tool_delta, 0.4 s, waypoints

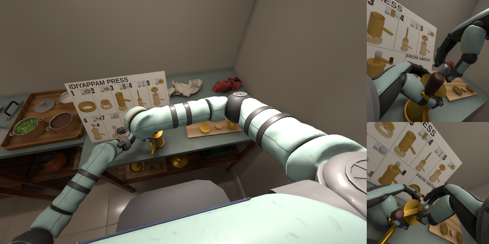R -119 498 313, 0 100 0, 7 0 100, 32, tips 12 16 105, 20 61 105, 5 61 105. L -127 549 314, 93 34 10, 10 0 -99, 56, tips 13 -3 105, 20 -74 106, 5 -71 105. Base. Head -13 54. Camera 662, 1 83 56, 100 -1 0

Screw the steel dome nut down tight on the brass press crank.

R499500500500499437501t500500500i500500500m500500500 L500500501500500500485t500484500i499512500m500506500 B500500500
